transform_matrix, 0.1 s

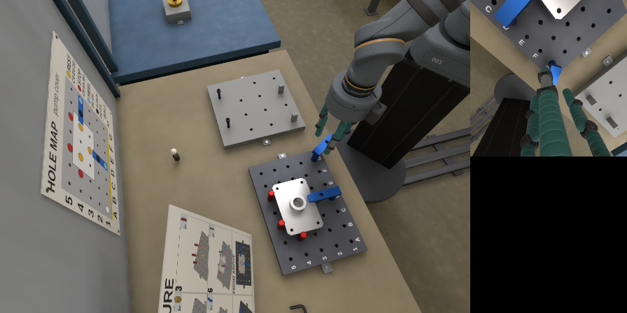R 479 -130 963, 5 -1 -100, 81 -58 4, 52. Base. Camera 923 -52 1606, -34 -33 -88, -64 77 -4
matrix: 0.578 0.815 0.048 0.479 0.816 -0.578 -0.009 -0.130 0.021 0.045 -0.999 0.963; gripper: 0.052
base: 0.000 0.000 0.000

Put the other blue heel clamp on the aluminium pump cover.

matrix: 0.570 0.819 0.066 0.478 0.821 -0.571 0.001 -0.130 0.038 0.053 -0.998 0.950
